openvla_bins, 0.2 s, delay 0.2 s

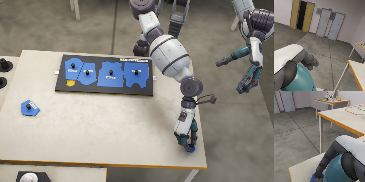R 234 233 1160, 32 81 49, -70 55 -45, 3, tips 21 41 153, 24 75 154, 8 54 84. L 359 -61 1027, -71 63 31, -37 -71 59, 119, tips 21 13 152, 30 -130 154, 6 -130 154. Camera 1089, 7 -58 -81

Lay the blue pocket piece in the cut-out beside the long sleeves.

119 111 115 127 131 129 0 128 128 128 128 128 128 128 128 127 128 128 128 128 128 128 255 128 128 128 128 128 128 128 128 128
